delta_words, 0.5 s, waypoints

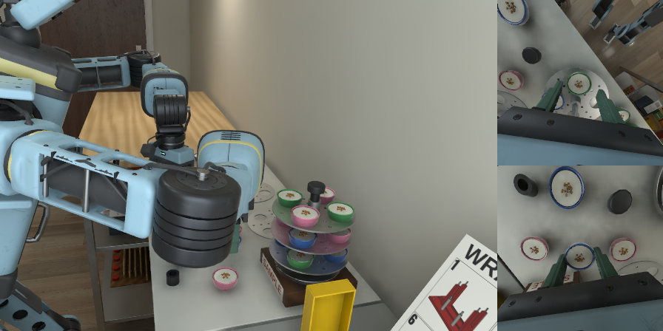R -18 456 701, 0 100 1, -22 -1 98, 50. L -172 422 855, 0 100 -1, -79 1 62, 63. Camera 507, 2 37 93, 100 -5 0

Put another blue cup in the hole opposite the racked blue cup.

R left 50 up 102 away 68 ccw 39 close 10 L left 59 up 27 away 88 tipaway 0
